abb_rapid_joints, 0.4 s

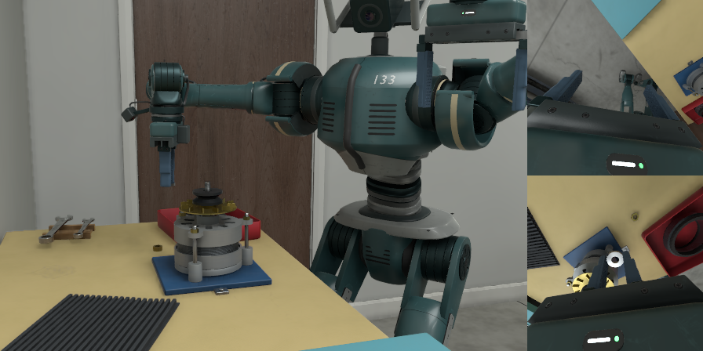R joints 92 63 -83 114 -86 98 105, 411 -277 174, 1 -1 -100, -80 -60 -1, 27. L joints 141 52 -123 83 -62 103 -154, 455 352 356, 0 0 -100, 0 -100 0, 110. Torso joints 357. Base. Camera 1206 612 381, -77 -61 -17, -62 78 1
T_ROB_R: MoveAbsJ [91.7,63.0,-82.7,114.2,-86.4,97.6,104.6], vmax, fine, tool0;
T_ROB_R: g_MoveTo 27.3;
T_ROB_L: MoveAbsJ [141.2,51.9,-122.7,83.3,-62.0,103.5,-154.1], vmax, fine, tool0;
T_ROB_L: g_MoveTo 110.0;
Set_torso [357.1];
Set_base [0.0,0.0,0.0];

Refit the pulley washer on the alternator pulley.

T_ROB_R: MoveAbsJ [97.3,48.2,-80.5,110.6,-80.4,102.1,115.6], vmax, fine, tool0;
T_ROB_R: g_MoveTo 24.2;
T_ROB_L: MoveAbsJ [141.2,51.8,-122.5,83.2,-61.9,103.6,-154.1], vmax, fine, tool0;
Set_base [-0.1,0.0,0.0];
